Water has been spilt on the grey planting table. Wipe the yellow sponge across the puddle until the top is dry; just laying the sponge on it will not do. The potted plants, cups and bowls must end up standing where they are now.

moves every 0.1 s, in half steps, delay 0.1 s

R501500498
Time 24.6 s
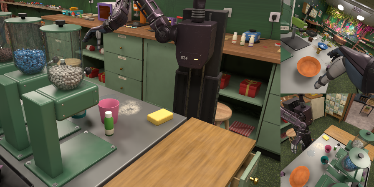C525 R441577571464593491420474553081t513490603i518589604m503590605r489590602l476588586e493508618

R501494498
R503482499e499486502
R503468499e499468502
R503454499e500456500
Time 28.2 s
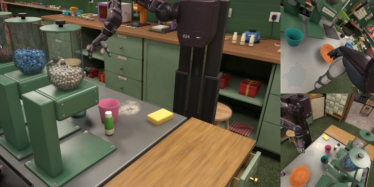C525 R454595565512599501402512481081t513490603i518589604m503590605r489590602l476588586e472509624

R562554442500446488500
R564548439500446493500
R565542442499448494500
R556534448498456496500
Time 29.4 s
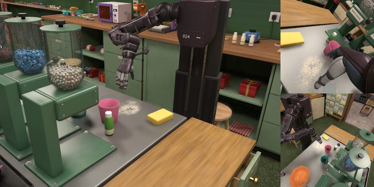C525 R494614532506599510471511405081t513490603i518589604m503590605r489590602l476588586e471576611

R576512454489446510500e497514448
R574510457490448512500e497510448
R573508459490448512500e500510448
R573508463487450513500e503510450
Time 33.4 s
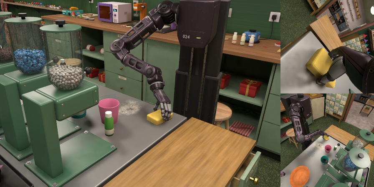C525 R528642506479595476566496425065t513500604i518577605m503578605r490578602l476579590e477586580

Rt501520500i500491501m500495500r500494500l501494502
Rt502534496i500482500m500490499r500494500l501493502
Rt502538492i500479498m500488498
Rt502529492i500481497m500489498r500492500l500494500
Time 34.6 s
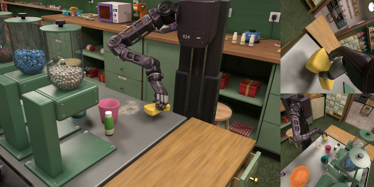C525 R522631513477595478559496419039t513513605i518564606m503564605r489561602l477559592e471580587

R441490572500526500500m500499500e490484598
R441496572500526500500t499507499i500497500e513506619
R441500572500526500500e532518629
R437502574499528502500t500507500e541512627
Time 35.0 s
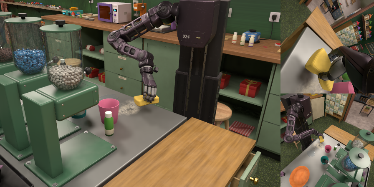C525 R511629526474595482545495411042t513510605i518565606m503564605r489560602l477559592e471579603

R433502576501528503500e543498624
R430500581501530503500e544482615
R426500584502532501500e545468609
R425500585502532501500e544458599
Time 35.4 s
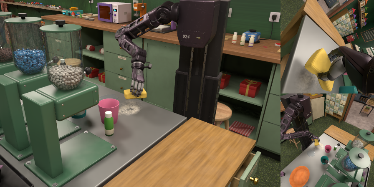C525 R495629544471595489523495403044t514509605i518565606m503564606r489560602l477559592e481576634

R425502585502532501500e543452586
R425506585501532503500e544452577
R426512584501532503500
R431520580500528500500
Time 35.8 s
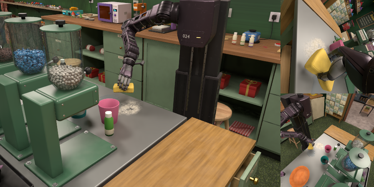C525 R479630562469595495502496400044t514509605i518565606m503564606r489560602l477559592e490567650

R441524567500522500500
R458522549502516501500
R473518532502510501500
R489510514
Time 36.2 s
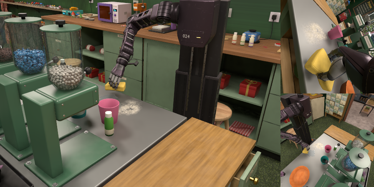C525 R470634573469595499491496401044t514509605i518565606m503564606r489560602l477559592e494563655

hold
R499500497501502503500
hold
R502500497500500500500i500497500
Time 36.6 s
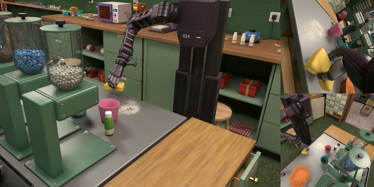C525 R469635574468595500489496401044t514509605i518565606m503564606r489560602l477559592e496564656

hold
R501506498
R498522499
R496536495
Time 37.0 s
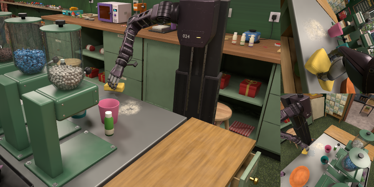C525 R469637574468595500489496401044t514509605i518566606m503564606r489560602l477559592e496565655

R492540490
R487534480
R481518462
R475506446t499509499
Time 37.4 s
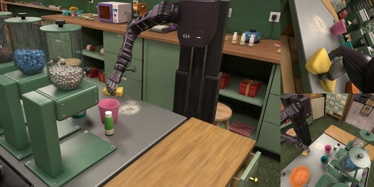C525 R467643570468595499489496401045t513508605i518565606m503564605r489560602l477559592e493570651

R468504438
R467502437
R468502438
R470502439
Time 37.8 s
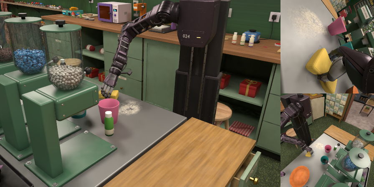C525 R460643558468595500489496401045t513507605i518565606m503564605r489560602l477559592e485574641

R470502439
R474502439
R480502442e473510452
R494502454
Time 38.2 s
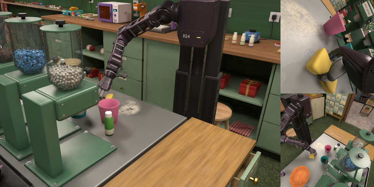C525 R455643546468595500489496401045t513507605i518565606m503564605r489560602l477559592e480577630

R519500474
R540502499
R545502526
R542502545r500499500
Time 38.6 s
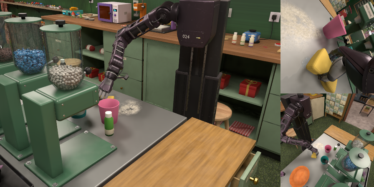C525 R460643545468595500489496401044t512508605i518566606m503564605r489561602l477559592e481579631

R538502557e531488552
R535504560r501499500e542496557
R534504562e553500559
R533502563r500499499e558500558
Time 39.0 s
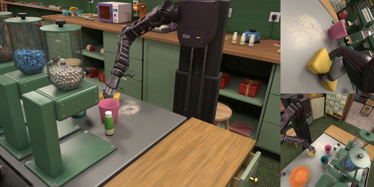C525 R466643555468595499489495401044t512509605i518566606m503565606r489563603l477559592e486577639

R533502563e559496556
R531502560r500499500e554490550
R528500553r501500500e546484543
R526490542e534478536
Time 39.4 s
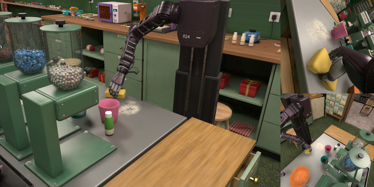C525 R473643568468595499489495401044t512509605i518566606m503565606r489565603l477559592e500576652

R521470520500496500500e509470522
R518454495500490500500r500499500e486466510
R523446474500486500500
R533452455502484501500
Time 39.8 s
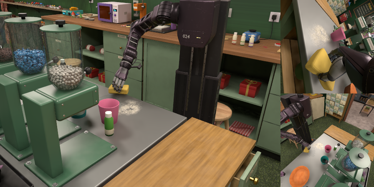C525 R477635569468595497495495400044t513509605i518566606m503565606r490566603l477559592e499570655

R549468434503480499500
R559482421501478498500
R562490416500478500500
R558494423500480500500e466544438
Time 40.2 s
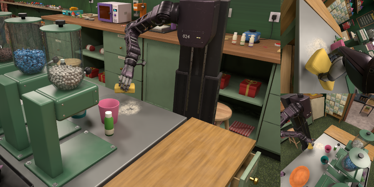C525 R486630557469595494508496400044t513509605i518566606m503565606r490566603l477559592e492573649

R544494441498484499500e472530447
R529496461498490499500e482516465
R515498483e492506486
Re498500496
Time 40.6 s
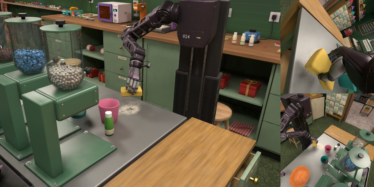C525 R494630546469595491517496402044t513509605i518566606m503565606r490566603l477559592e487581637

R503500499
hold
hold
hold
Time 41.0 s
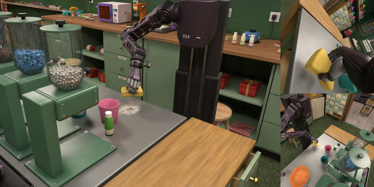C525 R495630546469595490517496402044t513509605i518566606m503565606r490566603l477559592e487581637

R499502497
hold
hold
hold
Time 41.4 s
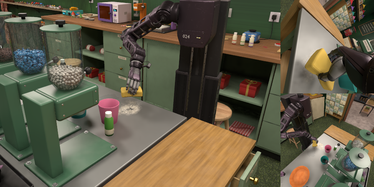C525 R494630546469595490517496402044t513509605i518566606m503565606r490566603l477559592e487581637

R514500485500494500500
R526502469500486500500
R542502448500480500500e477522443
R556504434500474500500e464518418
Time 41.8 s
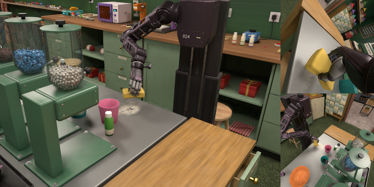C525 R499630540470595488525495403044t513509605i518566606m503565606r490566603l477559592e485584631

R566504421500468500500e458514398
R570506414501464498500e459510385
R573506414501464498500e464504376
R573506414500464500500e471496373
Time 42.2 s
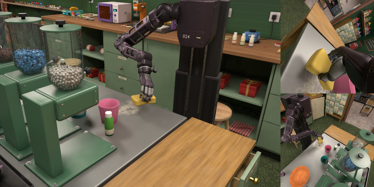C525 R513632524474595482547496412044t513509605i518566606m503565606r490566603l477559592e478587608

R570510419500466500500e481488377
R563516426500470500500e491486390
R550530444499478497500e502494418
R532542464499486497500e510504450
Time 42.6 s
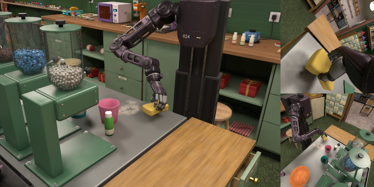C525 R526635508478595477565496424044t513509605i518566606m503565606r490566603l477559592e476586585

R519542481e509504470
R511532490e504500479
R507518497e500498488
hold
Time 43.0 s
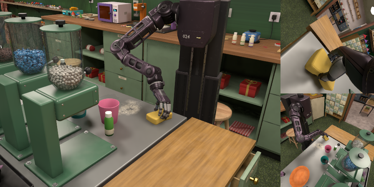C525 R528642506479595476567496426045t513509605i518566606m503565606r490566603l477559592e477586580

Rr500499499
hold
Rt500508500r500499500
Rt500502501i500502501m500504501r500505501l499507500
